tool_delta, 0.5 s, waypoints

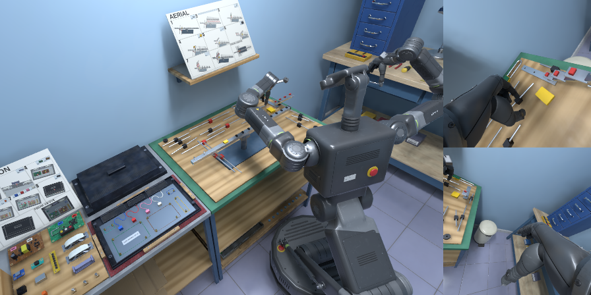R 716 614 1174, -2 99 10, -18 -11 98, 96, tips 15 -12 123, 21 106 124, 4 106 125, -13 107 122, -28 104 102. L 214 840 1375, 1 100 -1, 24 -1 -97, 15, tips 14 -26 124, 15 -68 126, 6 -43 75, -10 -40 66, -21 -39 60. Base. Camera 1739, -4 66 75, 100 6 0

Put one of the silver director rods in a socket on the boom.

R500500500500500500500t500500500i500500500r500500500l500500500 L465454532500500471501t500500500i500500500m500501500r500500500l500500500
